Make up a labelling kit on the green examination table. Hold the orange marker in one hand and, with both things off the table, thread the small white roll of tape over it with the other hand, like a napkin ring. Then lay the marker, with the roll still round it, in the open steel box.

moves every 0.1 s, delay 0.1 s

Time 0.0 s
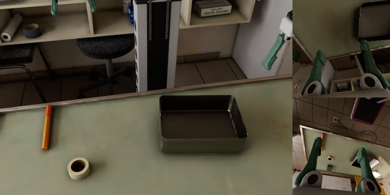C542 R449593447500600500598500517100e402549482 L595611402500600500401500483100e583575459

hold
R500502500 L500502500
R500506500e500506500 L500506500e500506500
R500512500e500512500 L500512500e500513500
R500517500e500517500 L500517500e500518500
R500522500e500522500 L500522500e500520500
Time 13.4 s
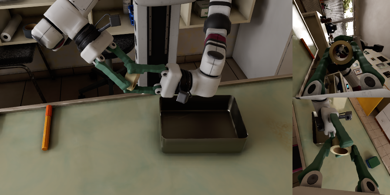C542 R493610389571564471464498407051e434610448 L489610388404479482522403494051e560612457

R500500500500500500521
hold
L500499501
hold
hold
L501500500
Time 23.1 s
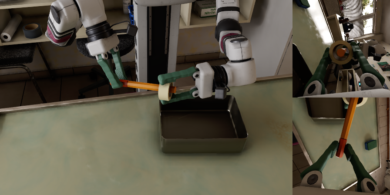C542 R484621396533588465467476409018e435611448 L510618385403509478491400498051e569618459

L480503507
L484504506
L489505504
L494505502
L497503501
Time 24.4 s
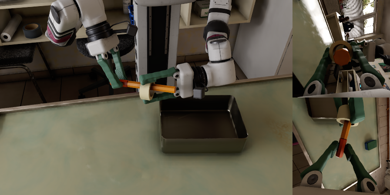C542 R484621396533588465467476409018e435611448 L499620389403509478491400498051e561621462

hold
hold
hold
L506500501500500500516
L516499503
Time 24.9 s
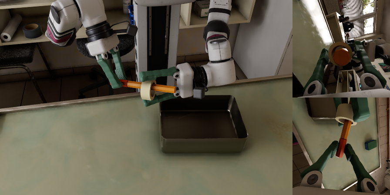C542 R484621396533588465467476409018e435611448 L499620389403509478491400498074e562621463

L529497504
L540496504
R500499500500500501500 L545496503500501500500
L545496501
L540496499
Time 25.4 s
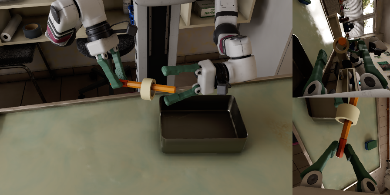C542 R484620396532588465467476409018e435611448 L518619390403509478491400498088e576624464

L532497499
R500500501 L520497500
L508499500
hold
L500500500
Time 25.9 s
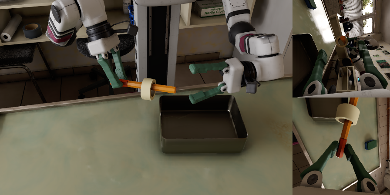C542 R484621396532588465467476409018e435611448 L530618390403509479491400498088e584623463

R500500500
hold
R506500499501500500500 L506499502
R517502497502500499500 L516498504
R530504493503499499500 L528498506
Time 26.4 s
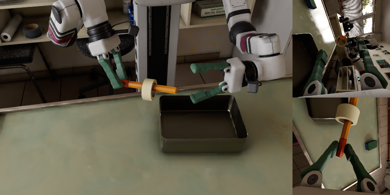C542 R487621395533589467467478408018e439612446 L533617391403509479491400498088e586623464

R540506489504499499500 L539497508
R546509488504499499500 L542496509
R549513492504499499500 L538496509
R547517500505500498500 L530497508
R544522508507500498500 L522498506
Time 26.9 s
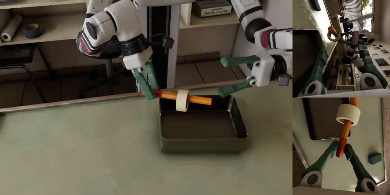C542 R512628391535591476468488406018e463616440 L554615395403509478491400498088e601621468

R538529512507499498500 L513498503
R529538512506499499500 L505499501
R519543509504500499500
R511545505
R504541502
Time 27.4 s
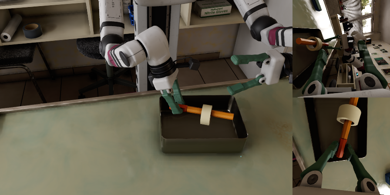C542 R526646396536592486469497405018e474623445 L557615396403509479491400498088e604620469

R501533501500500500500
R500524500
R499518500
R499514500
R500510500
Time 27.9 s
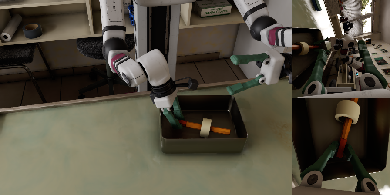C542 R526661396536592486469497405018e476630451 L557615396403509479491400498088e604620469

R500507501 L499500500
hold
R500500500
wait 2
R500499500500500500520
hold
R500500500
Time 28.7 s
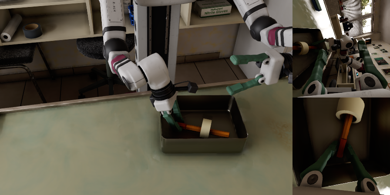C542 R527664396536592486469497405018e476631453 L557615396403509479491400498088e603620469

hold
hold
hold
hold
hold
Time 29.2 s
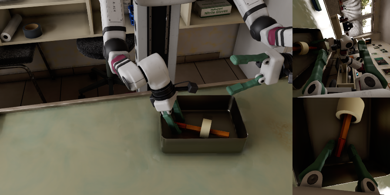C542 R527664396536592486469497405038e476631453 L557615396403509479491400498088e603620469

R500493500
R500482500
R500470500500500499500
R499458499
R499452499500500500522
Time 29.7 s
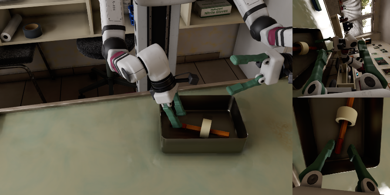C542 R526651396537592485469497405038e475627448 L557615396403509479491400498088e603620469

R499452499500500500500
R499457498
R499466499
R499479499
R500491499500500499500
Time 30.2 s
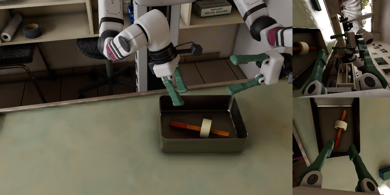C542 R526631395537592485469497405045e475618441 L557615396403509479491400498088e603620469

hold
hold
hold
hold
hold
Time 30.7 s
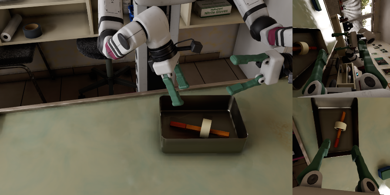C542 R526630395538591485469497405060e474616440 L557615396403509479491400498088e603620469

hold
hold
hold
hold
hold
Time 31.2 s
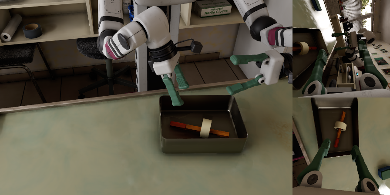C542 R526630395538591485469497405060e474616440 L557615396403509479491400498088e603620469

done
